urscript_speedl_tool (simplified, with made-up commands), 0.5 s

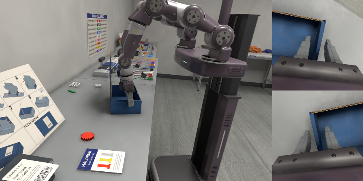R -36 407 1115, 17 99 2, 14 0 -99, 40. L -4 408 886, 17 99 2, 15 0 -99, 40. Base. Camera 478, 2 36 93, 100 -6 0

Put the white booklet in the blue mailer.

right: speedl(in_tool([0.006, -0.001, -0.036, 0.00, 0.00, 0.00]), a=5)
right: rq_move(147)
left: speedl(in_tool([0.006, 0.000, -0.034, 0.00, 0.00, 0.00]), a=5)
left: rq_move(146)
set_base([0.000, 0.000, 0.000])
